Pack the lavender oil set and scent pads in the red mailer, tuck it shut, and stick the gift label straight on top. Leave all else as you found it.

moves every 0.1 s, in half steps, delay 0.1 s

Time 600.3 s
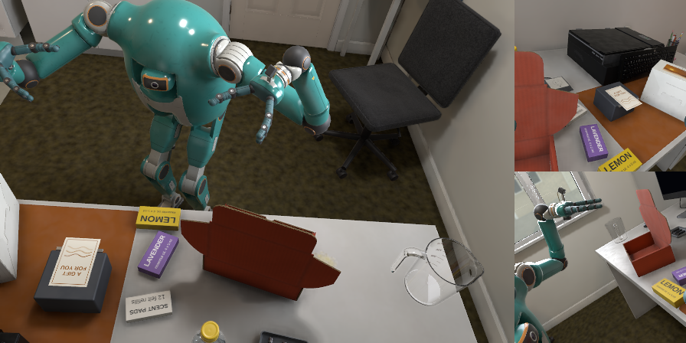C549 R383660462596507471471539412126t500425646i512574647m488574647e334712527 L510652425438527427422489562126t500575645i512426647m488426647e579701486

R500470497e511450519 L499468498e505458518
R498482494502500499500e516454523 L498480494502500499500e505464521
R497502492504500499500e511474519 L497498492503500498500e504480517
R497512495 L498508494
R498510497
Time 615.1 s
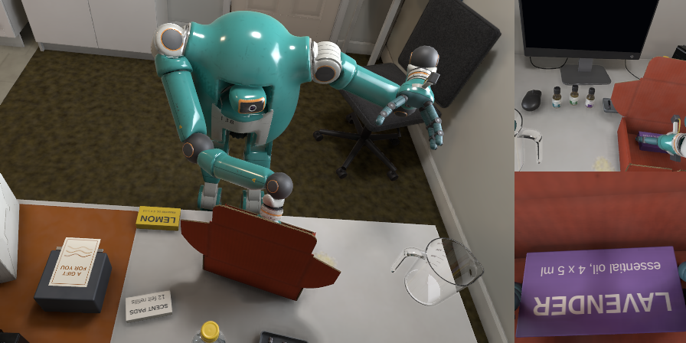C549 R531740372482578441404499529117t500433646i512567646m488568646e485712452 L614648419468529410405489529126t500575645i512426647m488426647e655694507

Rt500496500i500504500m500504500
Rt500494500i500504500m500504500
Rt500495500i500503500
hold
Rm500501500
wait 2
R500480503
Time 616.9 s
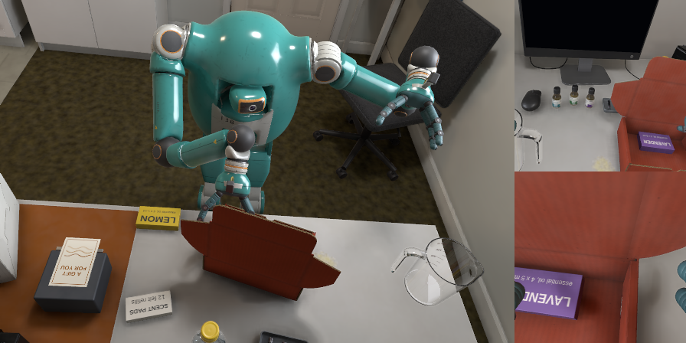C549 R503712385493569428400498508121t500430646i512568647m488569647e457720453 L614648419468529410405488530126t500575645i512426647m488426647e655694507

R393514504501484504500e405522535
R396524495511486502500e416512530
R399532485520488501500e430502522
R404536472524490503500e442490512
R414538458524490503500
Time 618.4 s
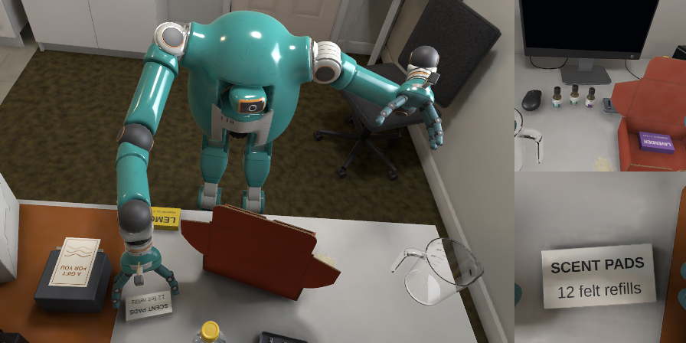C549 R463734346507594466403499477122t500430646i512569647m488570647e445692437 L614648419468529410405489529126t500575645i512426647m488426647e655694507

hold
hold
R502512499
R500524497
R500530500
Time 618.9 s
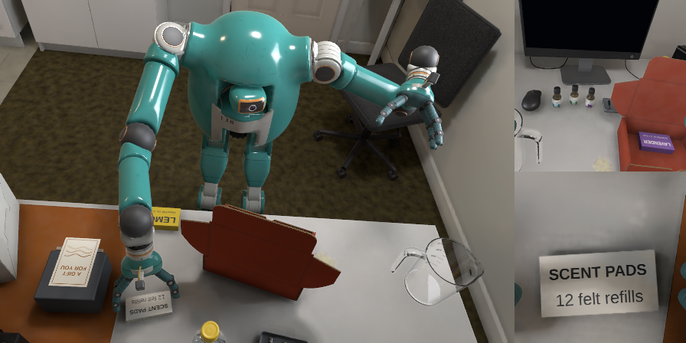C549 R464737345507594466403499477122t500430646i512569647m488570647e446692437 L614648419468529410405488529126t500575645i512426647m488426647e655694507

R500526500
R500524500
R499520498
R499512498
R500504500500498500500
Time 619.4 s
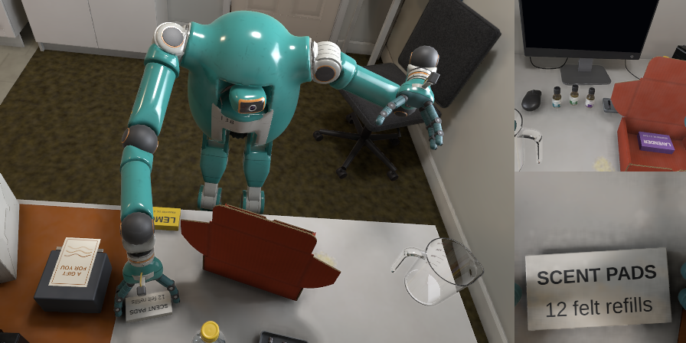C549 R463743345506594466403499477122t500430646i512569647m488570647e447694438 L614648419468529410405488529126t500575645i512426647m488426647e655694507

hold
Rt500505500i500496500m500496500
Rt500513500i500488500m500488500
Ri500488500m500488500
Rt500509500i500495500m500491500
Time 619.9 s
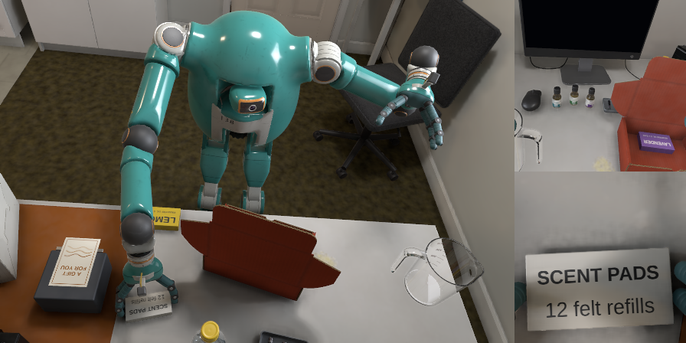C549 R464743345507594466403499476107t500437645i512561647m488561647e447694438 L614648419468529410405489529126t500575645i512426647m488426647e655694507

R500500500t500498501i500501501m500501501
Rt500502502i500498501m500499501
Rt500505503i500495502m500496502
hold
Rt500509501i500492501m500492501
Rt500508500
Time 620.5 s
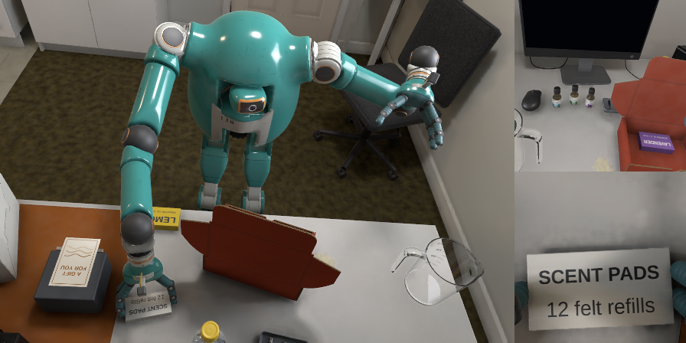C549 R464743345507594466403499476105t500438647i512560647m488560647e447694438 L614648419468529410405489529126t500575645i512426647m488426647e655694507

hold
R500498500
R500484503t500508501
R497466507497500500500
R494444519490500497500
R489432532482500495500
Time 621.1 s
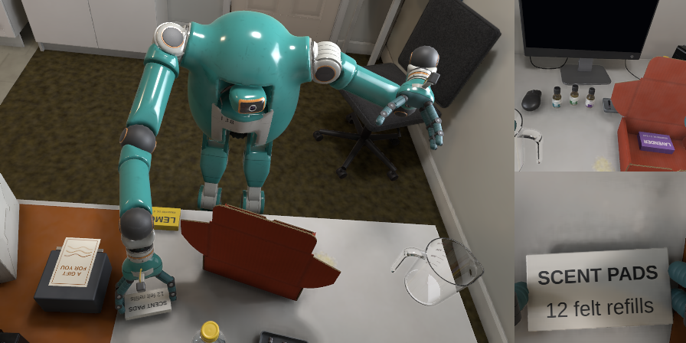C549 R463735347507593463403499477105t500438646i512560647m488560647e443696439 L614648419468529410405488529126t500575645i512426647m488426647e655694507

R483426546477500495500
R482426554475500493500
R480432555477498495500e440536547
R480442551478498496500
R483456539482500495500
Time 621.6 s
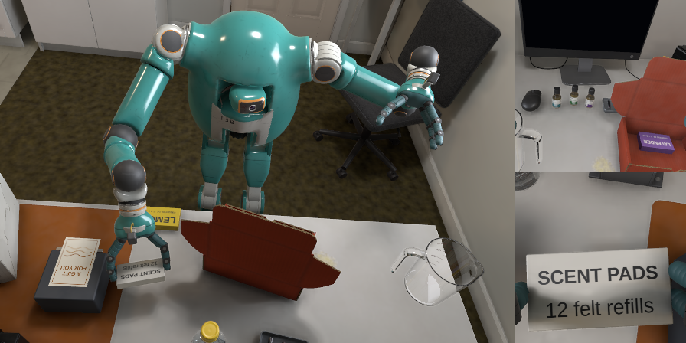C549 R458717360512582444403498477105t500438646i512560647m488560647e427707451 L614648419468529410405488530126t500575645i512426647m488426647e655694507

R490472527489500495500
R495486513
hold
hold
hold
B500502499
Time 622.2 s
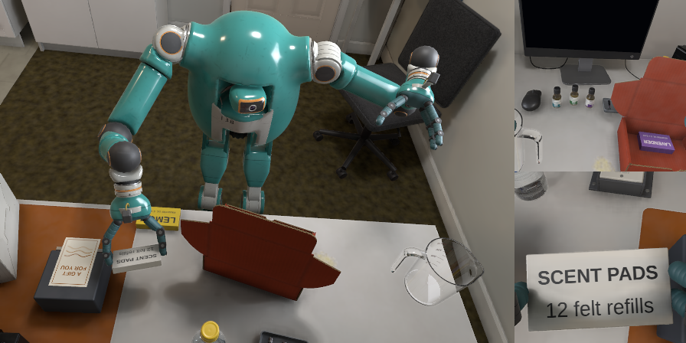C549 R456713363513579440403499477105t500438646i512560647m488560647e425709454 L614648419468529410405488529126t500575645i512426647m488426647e655694507

B498506494
B495512487
R503498500498500501500 B493519480
B491525475
B490529470
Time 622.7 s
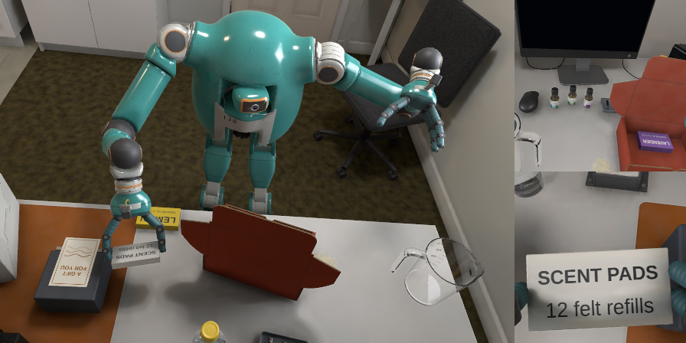C549 R455713368510578439402498481105t500438646i512560647m488560647e429709462 L615648417464529411407489534126t500575645i512426647m488426647e662694502

B489532467
B488534465
B487535464
B488535464
B489533465
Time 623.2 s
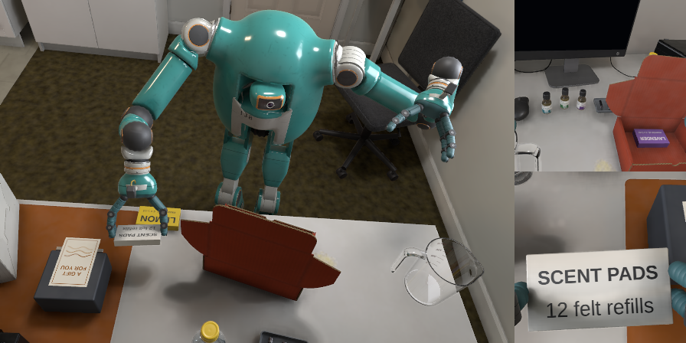C549 R455713383502578438400498494105t500438646i512560647m488560647e441709479 L620648411453529416412489545126t500575645i512426647m488426647e677694488

B490530469
R499502498 B491525473
B492520479
B494514485
B497508492
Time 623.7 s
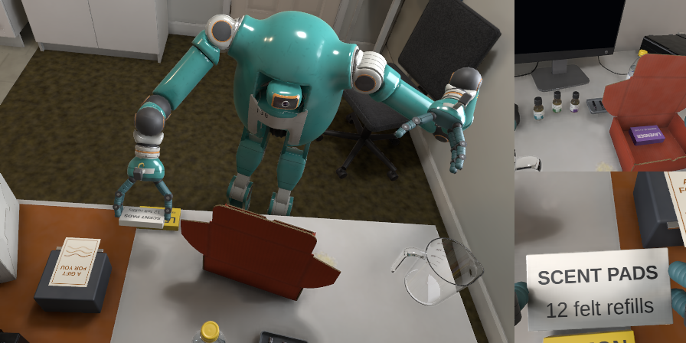C549 R456713394496578438400498504105t500438646i512560647m488560647e450709491 L623648405445529422417488554126t500575645i512426647m488426647e687694478

R497502500
hold
hold
hold
hold
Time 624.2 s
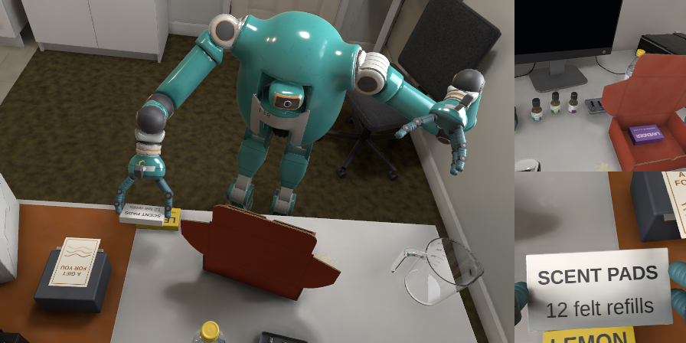C549 R455713395496578438400498505105t500438646i512560647m488560647e451709491 L623648405444529422417489555126t500575645i512426647m488426647e687694477

hold
hold
R509484499 L490506490502506496500t500497500i500504500m500504500
R523466498 L479514478503512490500t500488500i500512500m500512500
R551458496493504500500 L468522461506518484500t500488500i500512500m500512500
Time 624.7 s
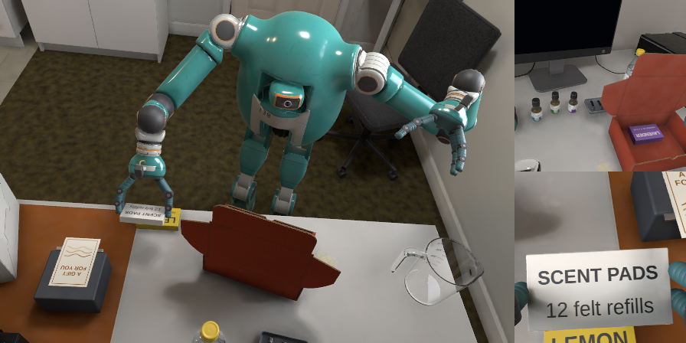C549 R457710395495578438400498505105t500438646i512560647m488560647e451708489 L622649403443531424419490557126t500573646i512429647m488429647e687692476

R577464495488508501500 L457528450508524480500t500490500i500511500m500511500
R596476494484512502500 L449530445508528480500t500493500i500511500m500511500
R604488491480514502500 L448532444508530480500t500494500i500511500m500511500
R606502491487514499500 L448532444508530477500t500494500i500511500m500511500
R604512491499512498500e559506466 L449532445508528477500t500494500i500511500m500511500
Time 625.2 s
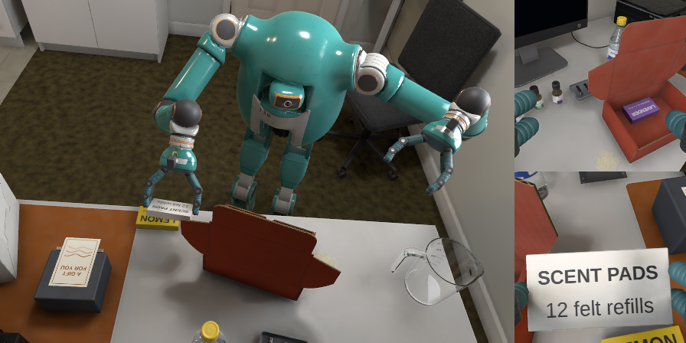C549 R480704393488570429401498515105t500438646i512560647m488560647e464713483 L609658390434547442434499575094t500558646i512447647m488447647e686676465

R597518488512508496500e559490459 L452530446507526478500t500493500i500511500m500511500e474434445
R590522488520506493500e564482455 L456530448506526481500t500492500i500511500m500511500e462454439
R588522489523506494500e567478456 L456528448506526481500t500491500i500512500m500512500e449478428
R591524490525506494500e570474458 L454528449508526480500t500491500i500512500m500512500
R592526489525506494500e576470459 L450530447508526480500t500491500i500512500m500512500
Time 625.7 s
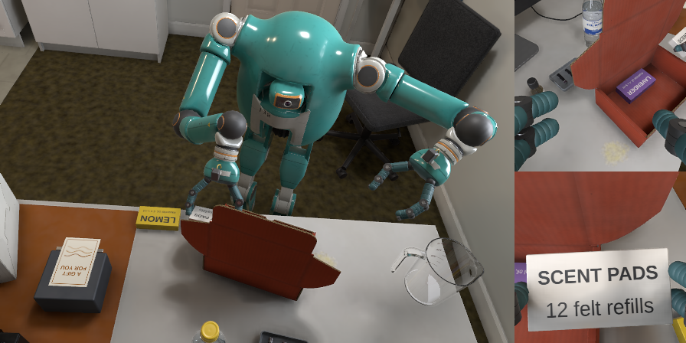C549 R505709391486579441403500523105t500438646i512560647m488560647e481708471 L597666376433564463454504589066t500547646i512464647m488464647e674666446

R596526486525506494500e580466464 L449532445507526478500t500492500i500512500m500512500
R594528488525506494500 L446534445508528477500t500489500i500511500m500511500
R592528489524506493500 L445532443508528477500t500488500i500506500m500506500
R575526491520506493500 L446532445507528478500t500488500i500504500m500504500
R553520495514504495500 L448530446508526480500t500491499
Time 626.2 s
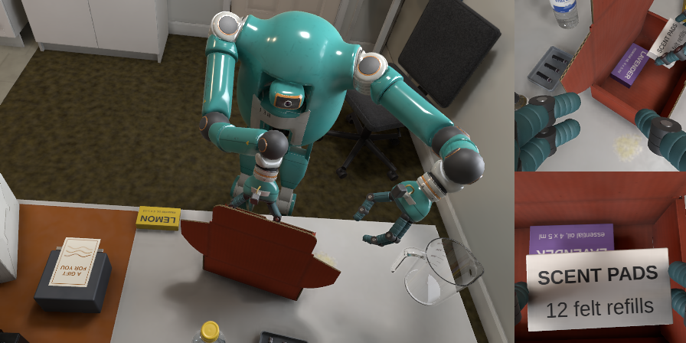C549 R528716388487591460404499528105t500438646i512560647m488560647e499700465 L585674362440578483477503597039t500534646i512478647m488478647e652665429

R529512496508502497500 L456526455507522483500t500493498i500506498m500506498
L468520469502516486500t500496500i500501500m500501500
L483510483501508492500t500494499i500504499m500504499
L495504493t500488496i500508497m500508497
Lt500499500i500498500m500498500
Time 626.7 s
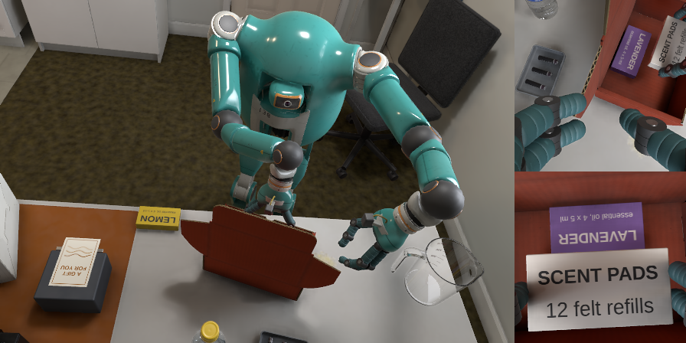C549 R536719388489594467404499530105t500438646i512560647m488560647e506696463 L575680353450587498496500600022t500522645i512482646m488482646e626657420

R500502500
hold
R500500500
hold
R500498500
hold
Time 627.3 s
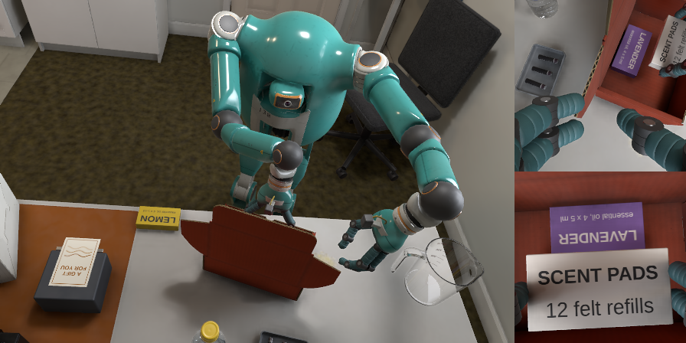C549 R536719388489594467404499530105t500438646i512560647m488560647e506696463 L575681352450587498495500600025t500522645i512480646m488480646e627657420

hold
R498500501
hold
R500504500
R502520499
R502540499
R502560499t500509501i500495500m500495500
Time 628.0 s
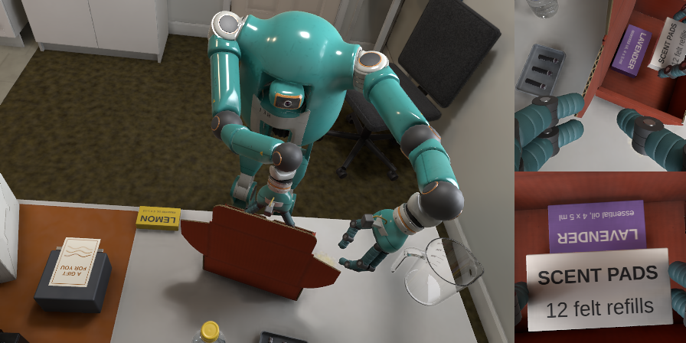C549 R536724388489594467404499530105t500438646i512560647m488560647e506699464 L575681352450587498495500600025t500522645i512480646m488480646e627657420

R502572499
R501568502e498526514
R501556502500500500500e495520511
R500540500
R500530500t500506501i500495501m500495501
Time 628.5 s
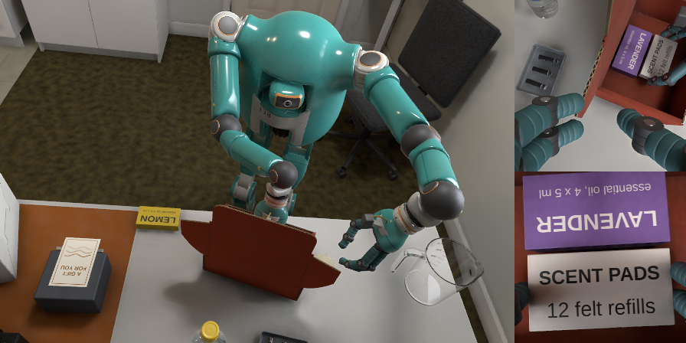C549 R536740388489594467405499530105t500439646i512561647m488561646e506705468 L575681352450587498495500600025t500522645i512480646m488480646e627657420

R500512500t500502500i500498500m500498500
R500504500t500499500i500501500m500501500
Rt500498500i500502500m500502500
Rt500497500i500504500m500503500
Rt500496500i500504500m500504500
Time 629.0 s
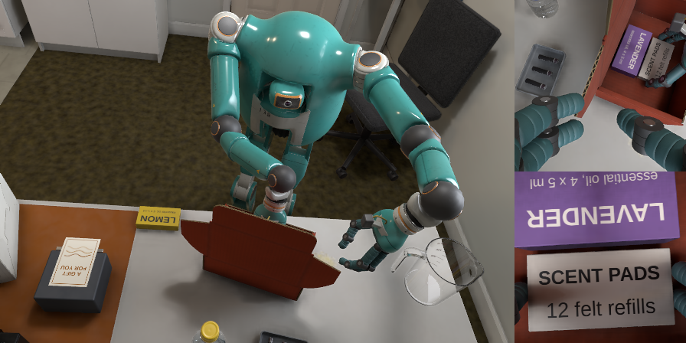C549 R536741388489594467405499530110t500436646i512563646m488563646e506706468 L575681352450587498495500600025t500522645i512480646m488480646e627657420

Rt500494500i500506500m500506500
hold
hold
hold
hold
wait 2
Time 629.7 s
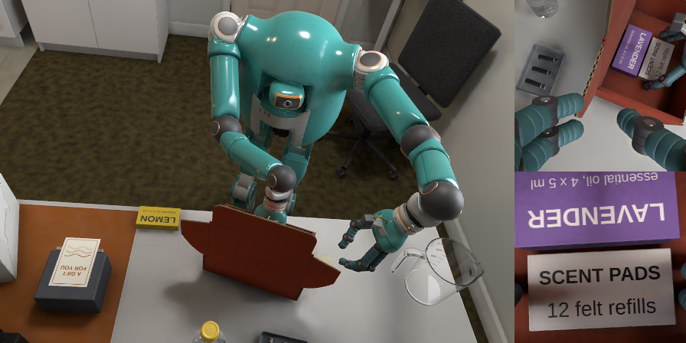C549 R536741388489594467405499530122t500430646i512569646m488569646e506706468 L575681352450587498495500600025t500522645i512480646m488480646e627657420

R500480500
R500458500t500504499i500495500m500495500
R497432500t500512499i500487500m500487500
R494420499501498502500t500512500m500487500
R493422497497486507500t500509500i500488500m500488500
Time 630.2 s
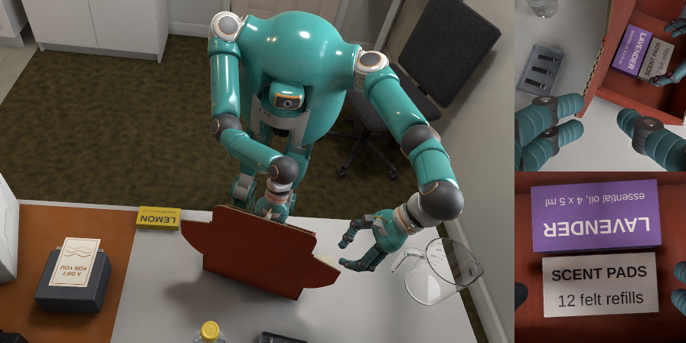C549 R535728387489594467404499529102t500440645i512559646m488559646e506701465 L575681352450587498495500600025t500522645i512480646m488480646e627657420

R492436499494474509500t500505500i500488500m500487500
R492442499492468510500t500505500i500487500m500487500
R494442499491468511500t500506500i500488500m500488500e470480489
R493442497492468513500t500507500i500488500m500488500e470478489
R492442499492466513500t500509500i500488500m500488500e474478491
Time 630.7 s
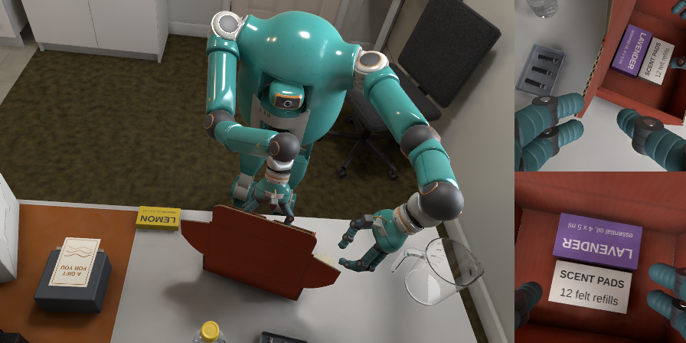C549 R533711387490590457401490502076t500448646i512542646m488541646e499695462 L575681352450587498495500600025t500522645i512480646m488480646e627657420

R492442499491466511500t500509500i500488500m500488500e475478493
R492440499491466511500t500510500i500488500m500488500e474474491
R492442499494466512500t500509500i500488500m500488500
R490442497494466512500t500511500i500495500m500495500
R492440496491468511500t500512500i500495500m500495500
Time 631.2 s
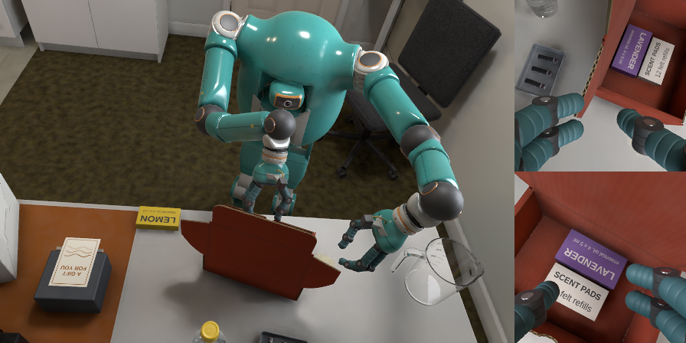C549 R531695386496585448407478472045t500462646i512525646m488525646e493689460 L575681352450587498495500600025t500522645i512480646m488480646e627657420

R492442496491468511500t500512500i500497500
R489442495491466511500t500502500i500499500m500499500
R488442494491466511500t500503499i500495499m500495499
R488442494491466511500t500504500i500499500m500499500
R487442492492466513500t500503500i500499500
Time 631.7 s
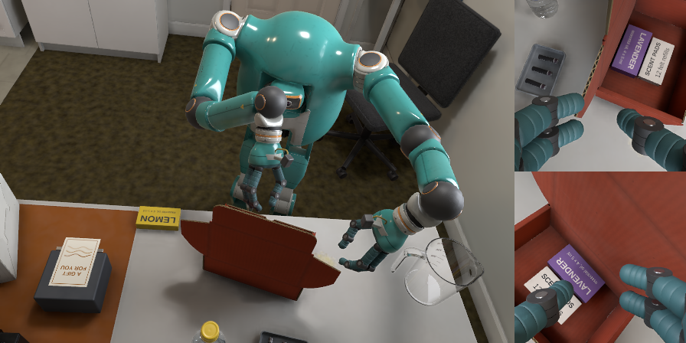C549 R529680384504580441423465447032t500472645i512521646m488521646e486681459 L575681352450587498495500600025t500522645i512480646m488480646e627657420

R485442489492466513500t500506499i500497500m500498500
R482446485492468510500t500501500i500500501m500501500
R479450481492468510500t500504499i500498499m500498499
R477452475491466511500t500501500i500502500m500501500
R471458466491466511500
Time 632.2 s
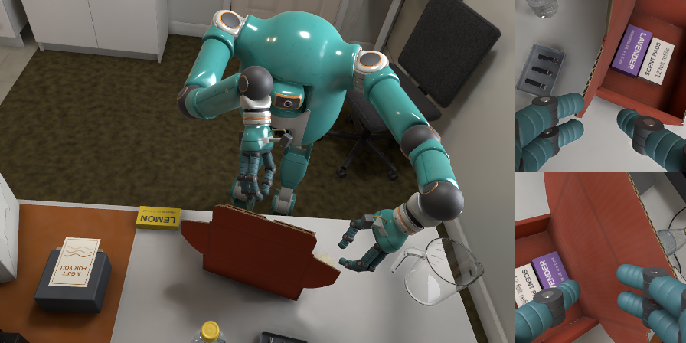C549 R524665379515577438447453429026t500477645i512520646m488520646e481671458 L575681352450587498495500600025t500522645i512480646m488480646e627657420

R471466462491466511500t500500501
R468476459491468511500
R471484459491472511500
R477490467494478509500
R485494479496484505500
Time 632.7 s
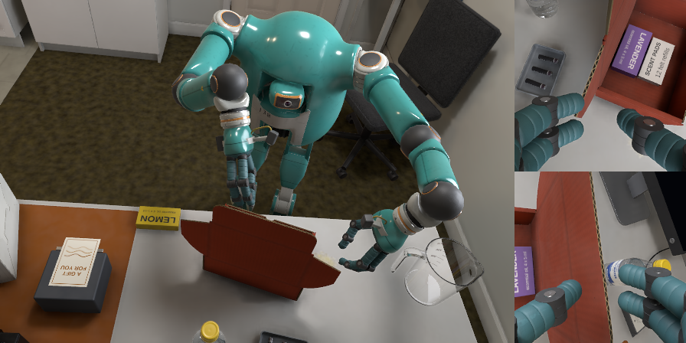C549 R517659369525574438473444422027t500477646i512522646m488521646e479662458 L575681352450587498495500600025t500522645i512480646m488480646e627657420

R493496490
hold
hold
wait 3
R500502500
R502502499
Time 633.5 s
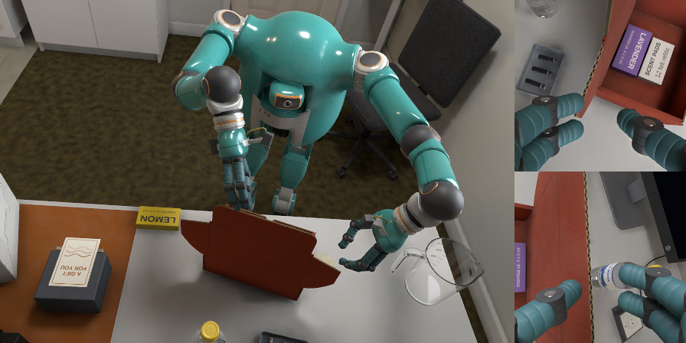C549 R516658368527574438476443422027t500477646i512522646m488521646e479661458 L575681352450587498495500600025t500522645i512480646m488480646e627657420

R502502499
hold
hold
R499510498504500499500 L496510483
R499522496510498498500 L492524471
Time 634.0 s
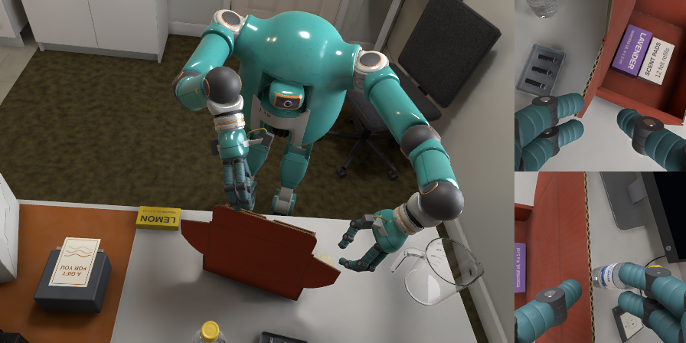C549 R516660368527574439475444421027t500477646i512522646m488521646e480661458 L575681351450587498495500600025t500522645i512480646m488480646e625657419

R498528494514498495500 L487540475499498498500
R498528494514500495500t500505500i500497501m500497501 L488550486t500497500i500503500m500503500
R499528496517500496500t500506500i500496501m500496501 L489556495t500496500i500504500m500504500
R500526497518500495500t500506500i500495500m500496500 L490554500t500496500i500504500m500504500
R500524497517500496500t500506500i500494500m500494500 L491548501t500496500i500504500m500504500
